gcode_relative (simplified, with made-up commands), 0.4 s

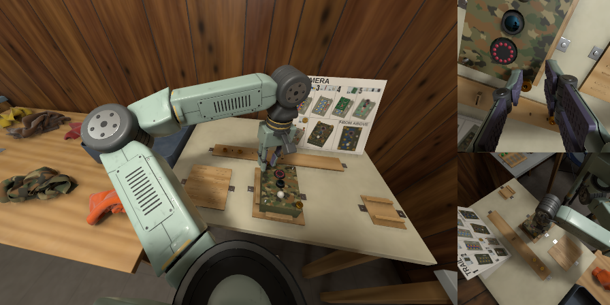R 579 -66 110, -1 0 -100, -36 93 0, 28. Base. Camera 236 12 489, 69 10 -71, 15 -99 0

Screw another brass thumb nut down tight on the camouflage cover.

G91 G1 X83.0 Y66.4 Z-15.2 A-0.3 B0.1 C40.8 S27.7
